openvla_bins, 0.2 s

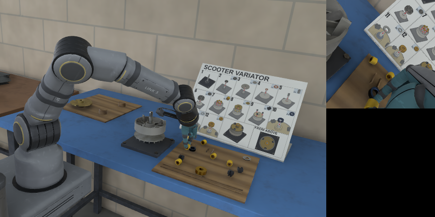R 84 121 945, -9 94 33, 52 -23 82, 2, tips 13 28 104, 13 50 105, 5 36 59. Base. Camera 456, 9 -94 -32

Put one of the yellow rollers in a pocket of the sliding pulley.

107 97 128 129 122 126 0 128 128 128 128 128 128 128 128 128 128 128 128
